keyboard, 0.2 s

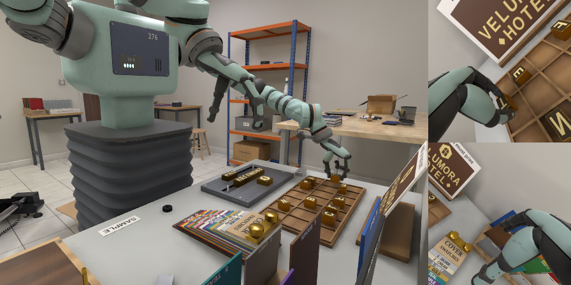R 33 53 415, 0 100 0, 76 0 -65, 81, tips 13 -10 103, 18 89 104, 3 90 105. L 371 265 700, 0 100 0, -80 0 60, 11, tips 13 -23 104, 13 -56 105, 6 -37 58. Base. Camera 303, 0 22 98, 100 0 0

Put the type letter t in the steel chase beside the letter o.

L> a11 r21 w2 e7 x11 middle 0 0 -1
